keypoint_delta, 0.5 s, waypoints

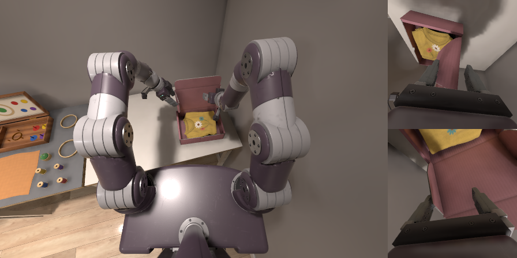R 104 626 528, -15 69 71, -99 -15 -6, 91. L -107 645 527, 47 88 9, -19 0 98, 62. Base. Head 0 62. Camera 1647, 0 88 47, 100 0 0

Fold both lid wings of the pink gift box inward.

R507521466492488511502487510 L506513478507499490497499498 B500500500
